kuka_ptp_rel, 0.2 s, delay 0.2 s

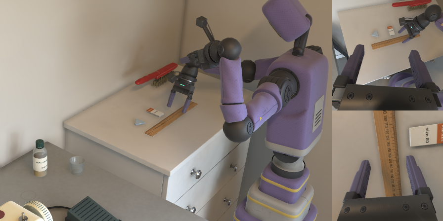R joints 68 -3 -53 66 -118 85 -37, 422 113 39, 0 46 -89, 100 0 0, 54. L joints -5 79 80 118 -69 94 9, 278 301 343, 77 -36 -52, -40 -91 3, 68. Torso joints 277. Camera -439 1666 1017, 44 -75 -49, -83 -55 10

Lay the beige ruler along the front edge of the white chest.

R: PTP_REL {A1 -0.72, A2 -0.22, A3 -0.52, A4 -0.81, A5 -0.36, A6 -1.16, A7 -0.58}
